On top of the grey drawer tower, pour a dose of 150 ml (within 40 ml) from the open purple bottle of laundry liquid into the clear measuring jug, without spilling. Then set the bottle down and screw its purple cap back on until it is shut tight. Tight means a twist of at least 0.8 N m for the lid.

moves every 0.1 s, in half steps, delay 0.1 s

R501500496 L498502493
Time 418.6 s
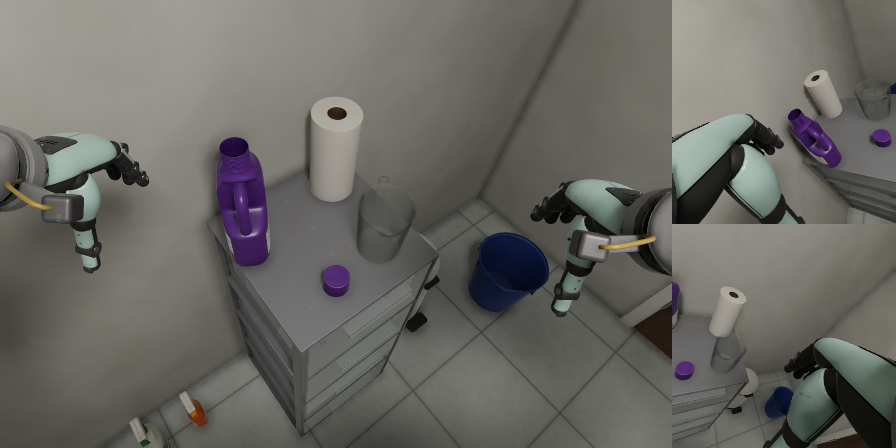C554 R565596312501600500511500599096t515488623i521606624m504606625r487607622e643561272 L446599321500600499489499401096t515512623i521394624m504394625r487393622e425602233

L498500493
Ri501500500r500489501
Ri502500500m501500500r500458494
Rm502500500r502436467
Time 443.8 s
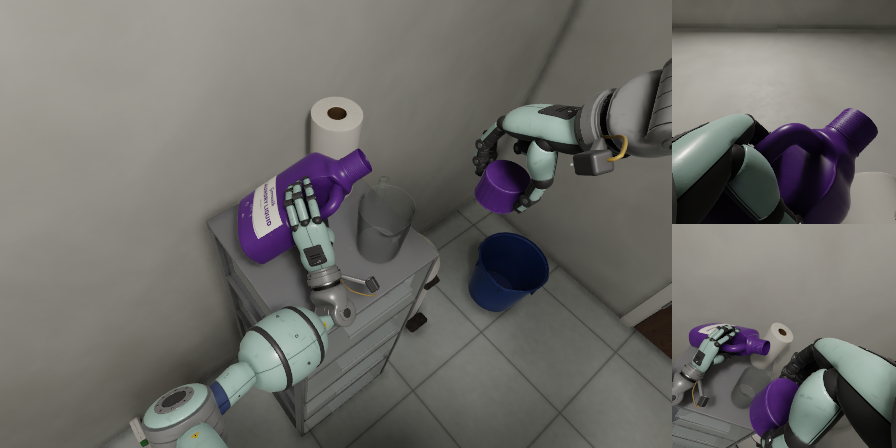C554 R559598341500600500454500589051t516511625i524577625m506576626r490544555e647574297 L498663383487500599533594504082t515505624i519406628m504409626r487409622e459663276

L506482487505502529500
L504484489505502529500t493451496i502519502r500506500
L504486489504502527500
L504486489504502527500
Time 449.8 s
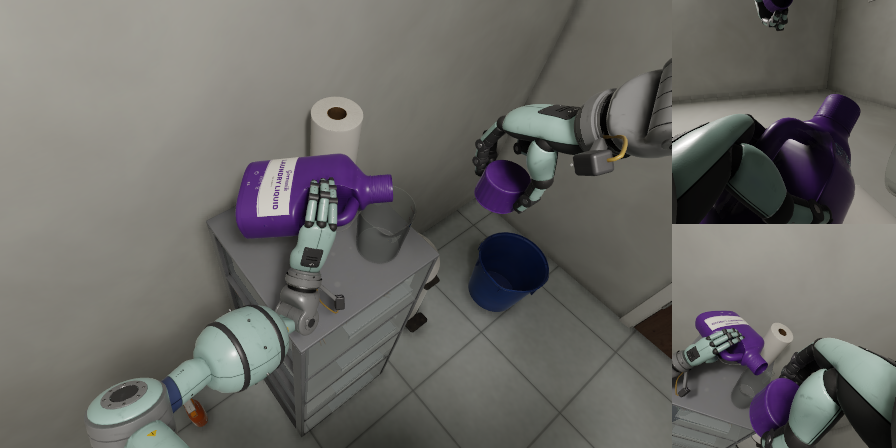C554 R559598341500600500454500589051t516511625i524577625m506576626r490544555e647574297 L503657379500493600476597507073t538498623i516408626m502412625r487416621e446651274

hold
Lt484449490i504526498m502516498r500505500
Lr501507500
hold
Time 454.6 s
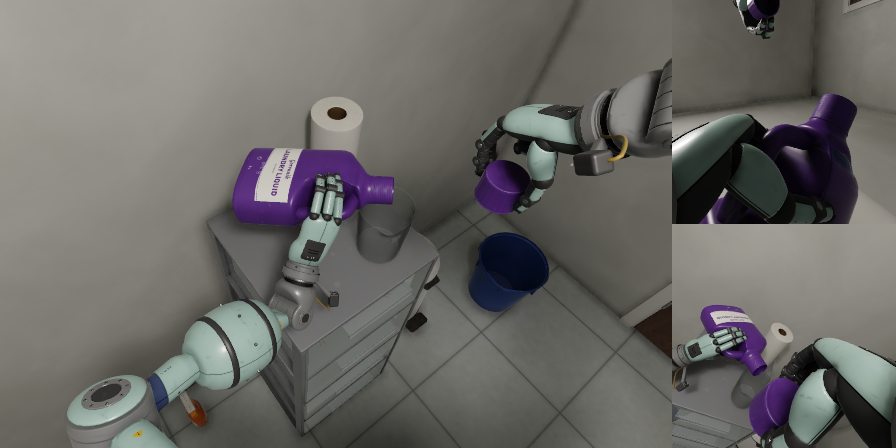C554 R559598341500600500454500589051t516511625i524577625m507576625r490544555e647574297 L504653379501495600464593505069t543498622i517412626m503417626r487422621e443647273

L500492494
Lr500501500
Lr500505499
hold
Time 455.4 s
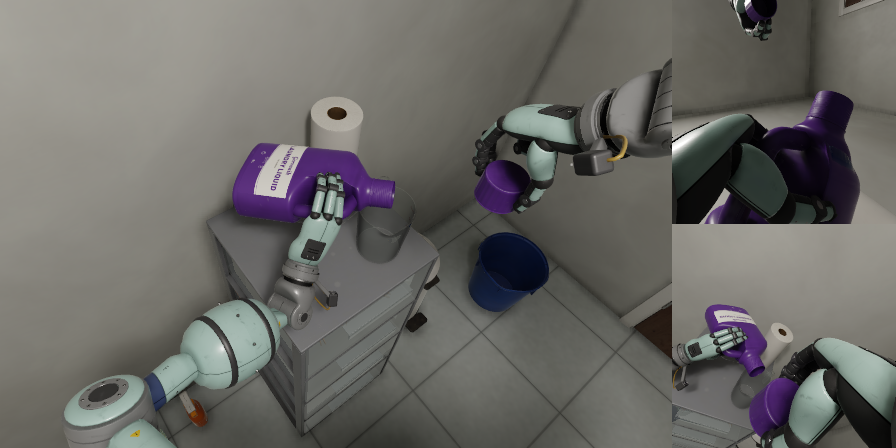C554 R559598341500600500454500589051t516511625i524577625m507576625r490544555e647574297 L504652379501495600461592505068t543498622i516412625m503417626r487420621e442646273

Rt502513499 Lr500503500
hold
Lr500499500
hold
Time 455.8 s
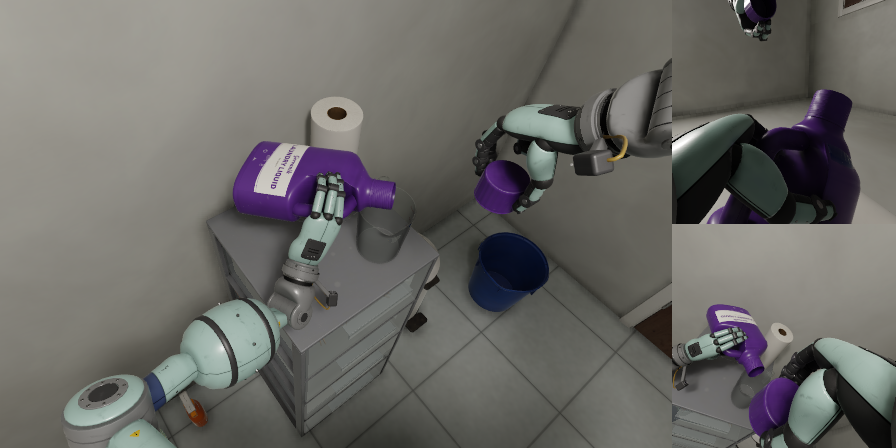C554 R559598341500600500454500589051t517511625i524577625m507576625r490544555e647574297 L504653379501495600461592505067t544497621i516412625m503417626r487422621e442646273

hold
L502490494502500507500m502515497r500501500
L504488495501500509500r500503500
L502486494501500509500
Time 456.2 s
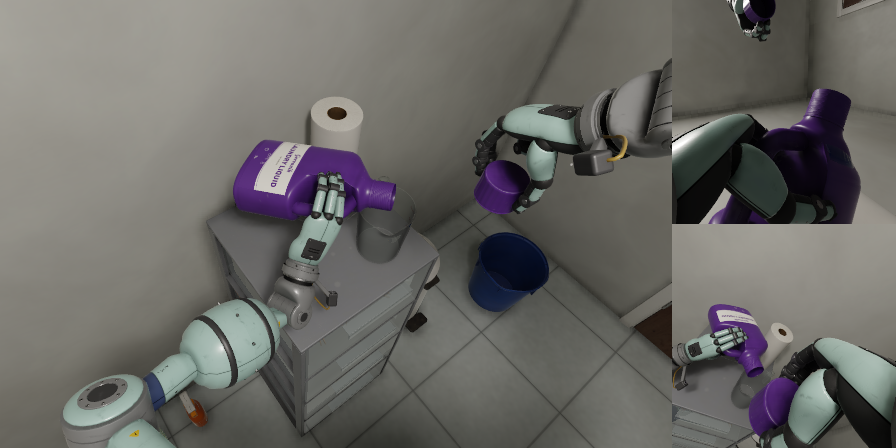C554 R559598341500600500454500589051t517511625i524577625m507576625r490544555e647574297 L504652379501496600460591504068t544497621i515412625m503417626r487421621e442645273

Lt479447489r500499500
hold
Rt499513499m499494499
hold
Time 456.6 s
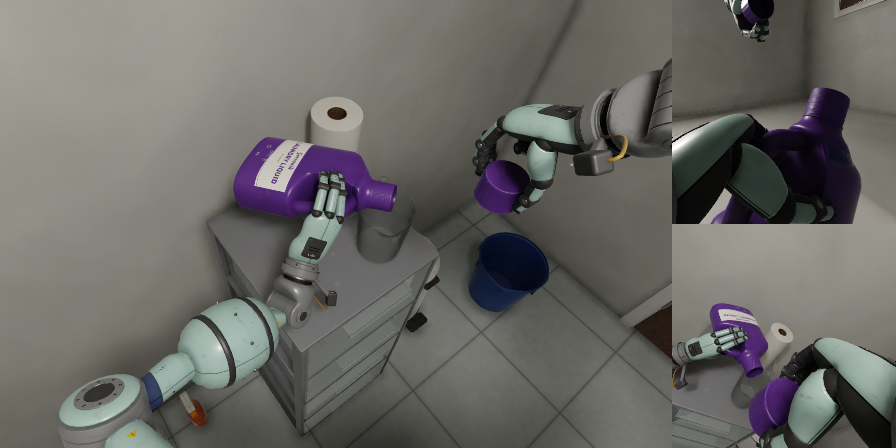C554 R559598341500600500454500589051t517511625i524577625m507576625r490544555e647574297 L504652379501496600459591504067t544497621i515412625m503417625r487421621e441645273

Lr500502500
hold
L502492494504500506500
L502488494504500508500m502516496r500498500
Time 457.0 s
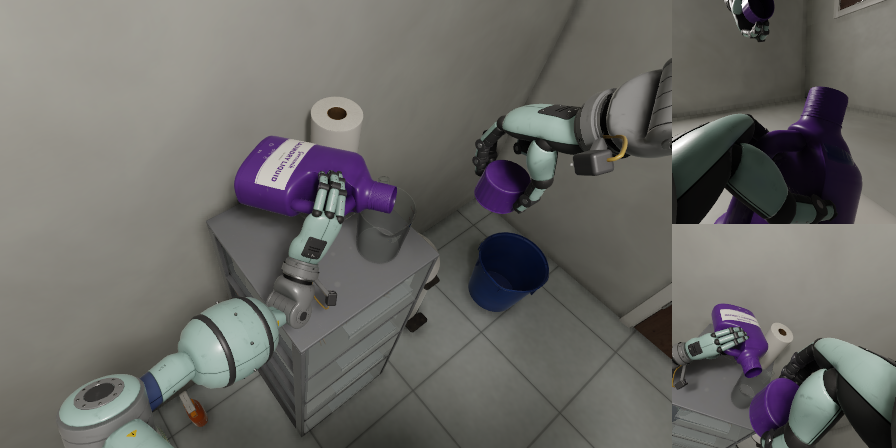C554 R559598341500600500454500589051t516511625i524577625m506576626r490544555e647574297 L504652379501496600459591504067t545497621i515412625m503417625r487422621e441645273

L502486494503500510500
hold
Lr500502500
Lr500505499
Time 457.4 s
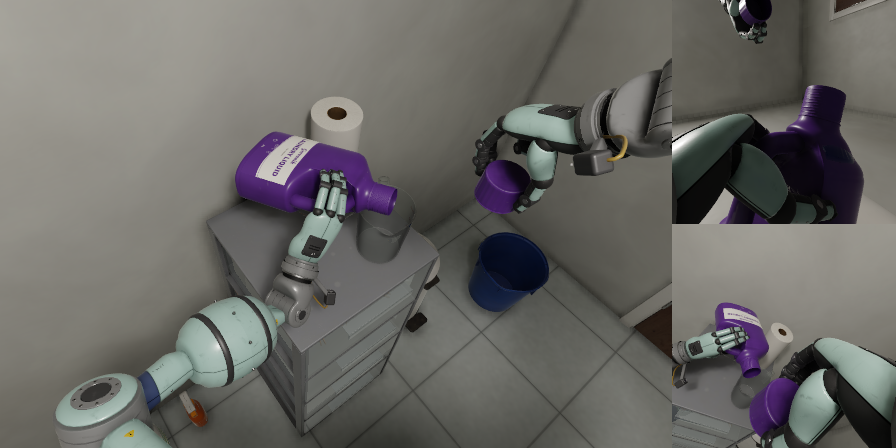C554 R559598341500600500454500589051t516511625i524577625m506576626r490544555e647574297 L504651379501497600456590503067t545497621i516413625m503418625r487420621e441644273

hold
L502492494r500497500
hold
hold
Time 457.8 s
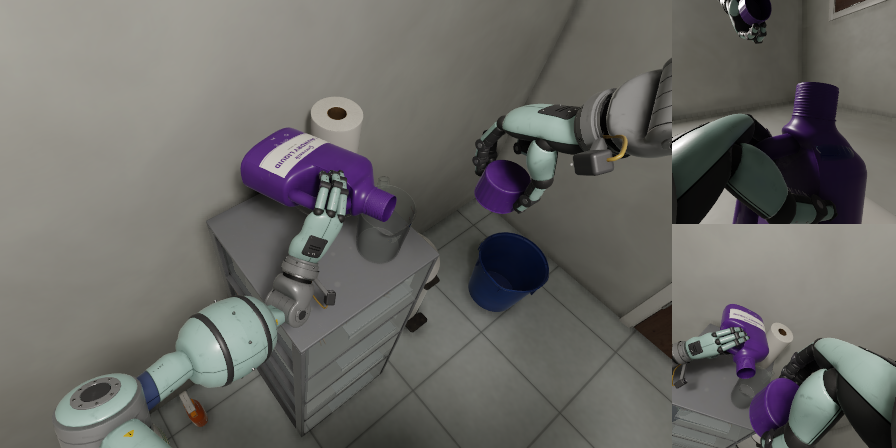C554 R559598341500600500454500589051t516511625i524577625m506576626r490544555e647574297 L505651379501497600456590503067t544498621i516412625m503420625r487421621e441644273

L502490494506500506500t479446489i504527497r500504500
L504488495506500508500r501507499
L502486494
Lm501513497r500497500
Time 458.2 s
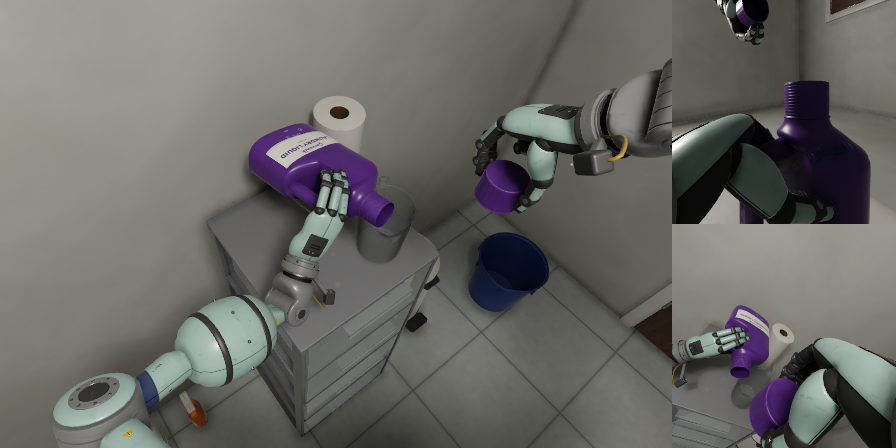C554 R559598341500600500454500589051t516511625i524577625m506576626r490544555e647574297 L505650379501497600454589503067t544497621i517412626m503420625r488426621e440643273

hold
hold
L500492494508500503500r500501500
Lt484445486i502532495m501507498r500506500
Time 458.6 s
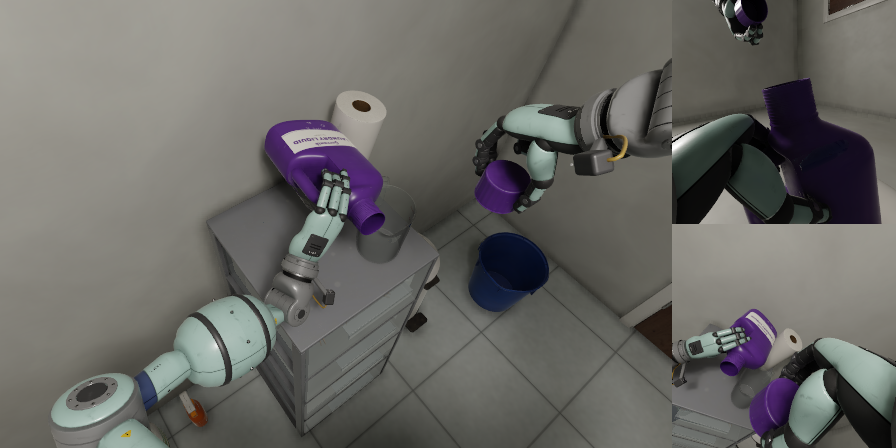C554 R559598341500600500454500589051t516511625i524577625m506576626r490544555e647574297 L505650379501497600453588503049t533489624i518421625m504428623r488419622e440643273

Lt490447482i502526493m500514497r500507499
L501490496i502523494r500507499
L502486494508500501500t490448481m500514497
L502486494508500503500t490450481i501512497m501514497
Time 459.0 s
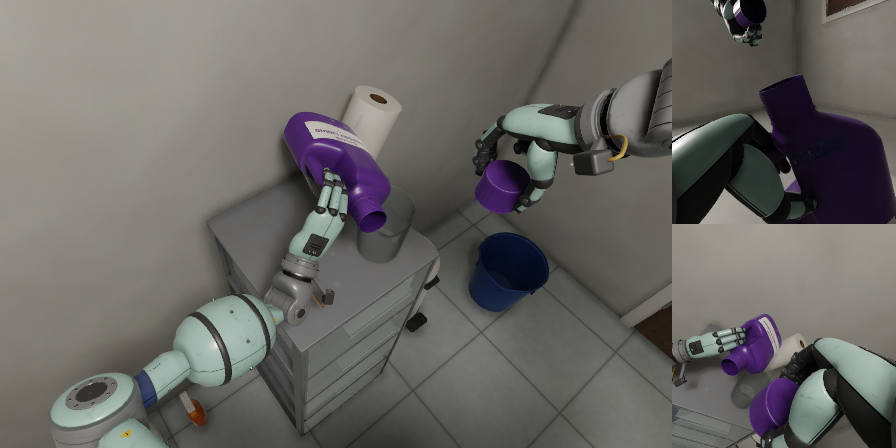C554 R559598341500600500454500589051t516511625i524577625m506576626r490544555e647574297 L505650379501497600452588503034t532484624i519438622m504431624r488419622e440642273

hold
Lt491449479i501512496m501515496
L500492494508500496500
Lt492448479i500511497m500516496r500507499
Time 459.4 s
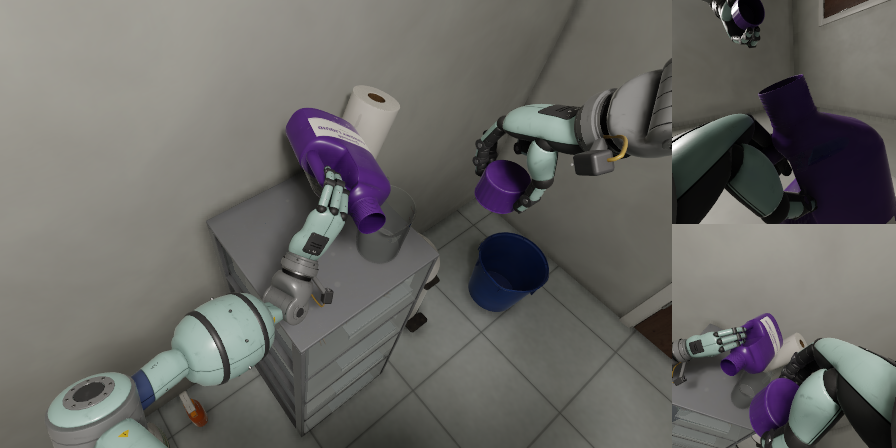C554 R559598341500600500454500589051t516511625i524577625m506576626r490544555e647574297 L505650379501497600451587503032t530483624i520441621m504432624r488418622e440642273

hold
hold
Lt493446477i501511496m501517494
L499490496
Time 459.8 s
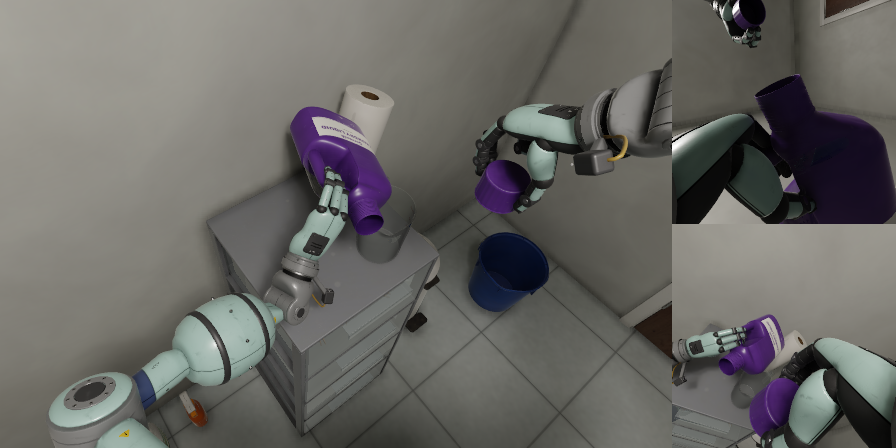C554 R559598341500600500454500589051t516511625i524577625m506576626r490544555e647574297 L505650379501497600451587503031t529484624i519443622m504432625r488418622e440642273

L502488494508500501500
L502486494508500503500
hold
hold
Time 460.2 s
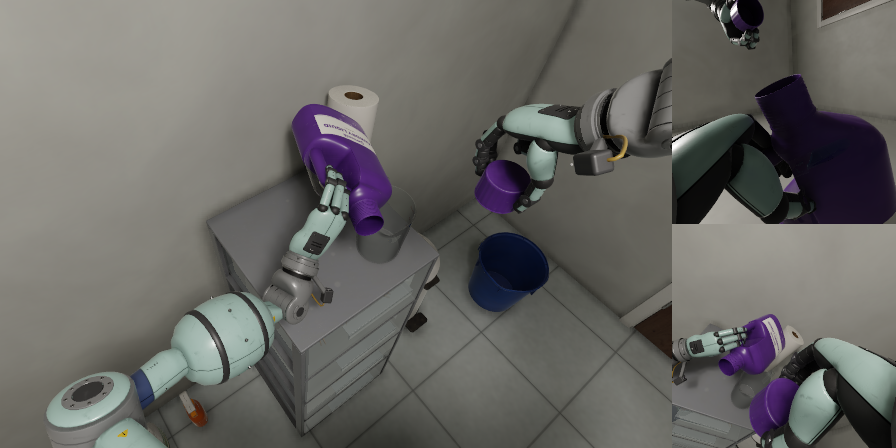C554 R559598341500600500454500589051t516511625i524577625m506576626r490544555e647574297 L506649379502497600449586503031t528484624i520443621m505432625r488418622e439641272

hold
hold
hold
hold
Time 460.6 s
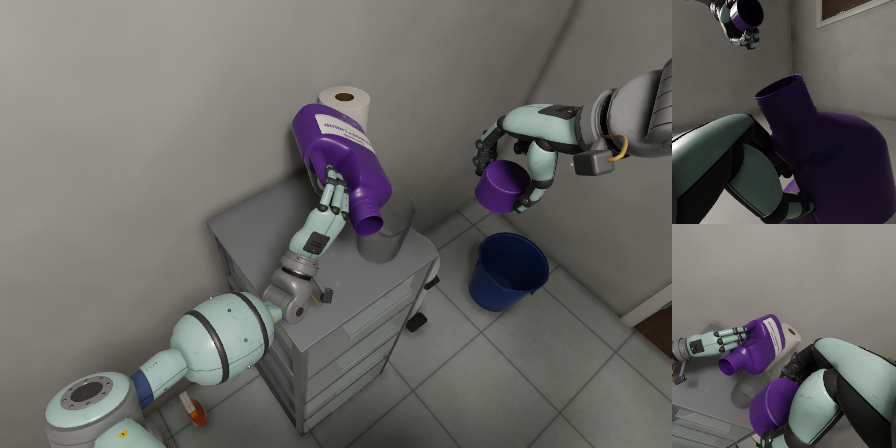C554 R559598341500600500454500589051t516511625i524577625m506576626r490544555e647574297 L506649379502497600449586503031t528484624i520444621m505432625r488418622e439641272

L502488494506498500500
L504486495506498502500
hold
L499490496
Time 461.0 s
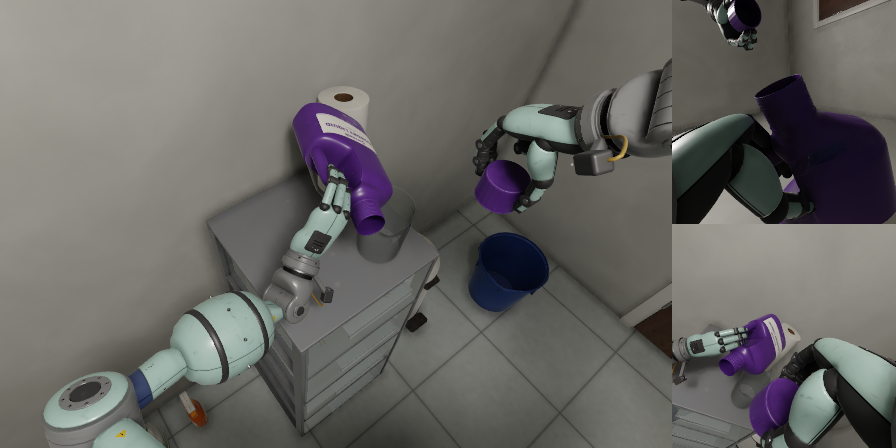C554 R559598341500600500454500589051t516511625i524577625m506576626r490544555e647574297 L506648379501498600448585502030t528484624i520444621m505433625r488418622e439641272

hold
hold
hold
hold
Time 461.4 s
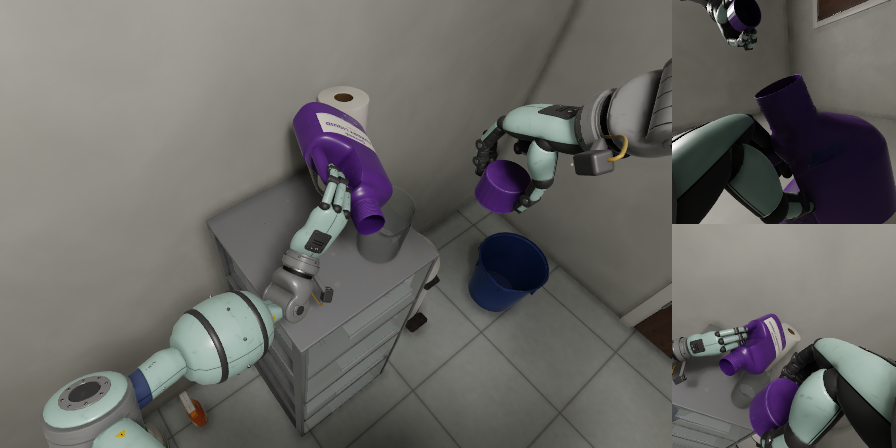C554 R559598341500600500454500589051t516511625i524577625m506576626r490544555e647574297 L506648379501498600448585502030t528484624i520444621m505433625r488418622e439641272

hold
L502488494508500501500
L502486494507500504500
hold
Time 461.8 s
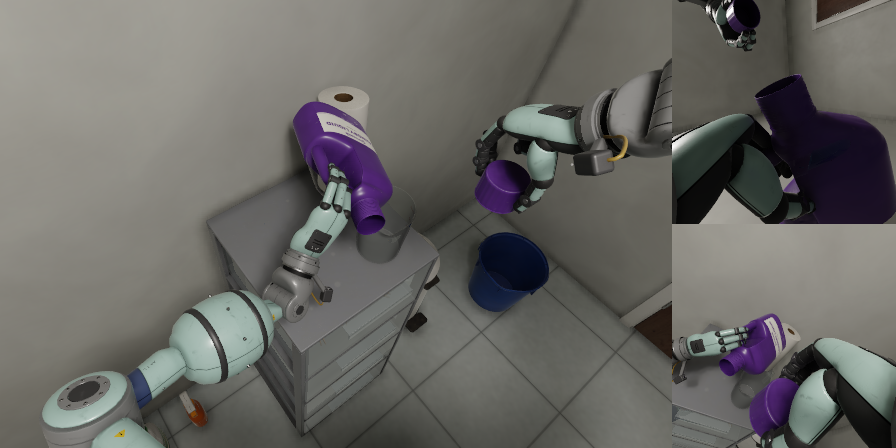C554 R559598341500600500454500589051t516511625i524577625m506576626r490544555e647574297 L506647379502498600445584503030t528484624i520444621m505433625r488418622e438640272

hold
hold
hold
hold
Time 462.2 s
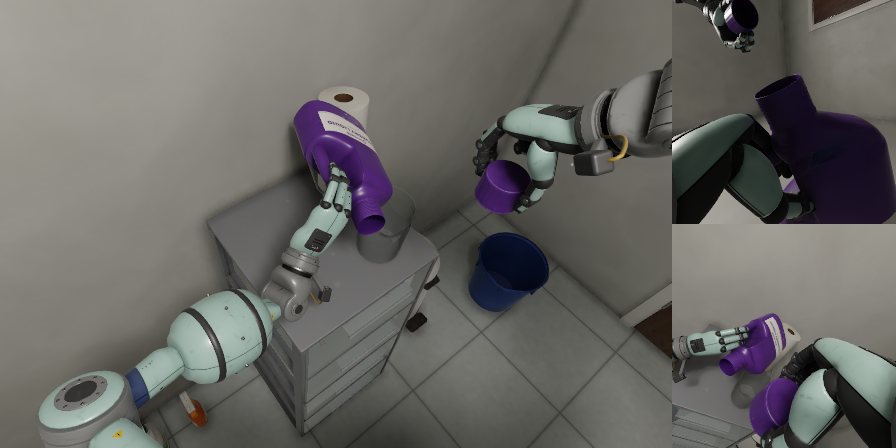C554 R559598341500600500454500589051t516511625i524577625m506576626r490544555e647574297 L506647379501498600445583502030t528484624i520444621m505433625r488418622e438640272

L503490497506500500500
L504486495506500502500
hold
hold
